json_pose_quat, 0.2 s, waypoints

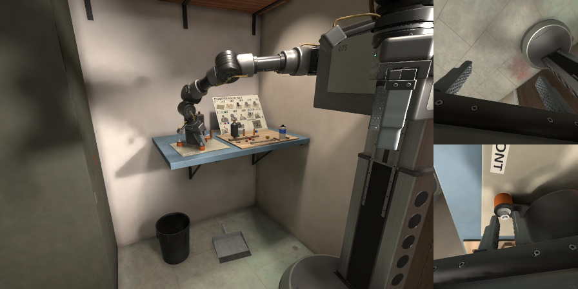R 531 -545 57, -37 -27 -89, 60 -80 0, 23. L 401 299 284, 0 0 -100, -73 -69 0, 110. Base. Camera 716 525 356, -24 -93 -28, -97 25 -3
{"right": {"position": [0.531, -0.545, 0.057], "rotation": [0.074, 0.922, 0.309, -0.223], "gripper": 0.023}, "left": {"position": [0.401, 0.299, 0.284], "rotation": [0.002, 0.918, -0.397, 0.001], "gripper": 0.110}, "base": [0.000, 0.000, 0.000]}

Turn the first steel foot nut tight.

{"right": {"position": [0.532, -0.544, 0.057], "rotation": [0.074, 0.923, 0.306, -0.222], "gripper": 0.028}, "left": {"position": [0.401, 0.300, 0.283]}, "base": [0.000, 0.000, 0.001]}
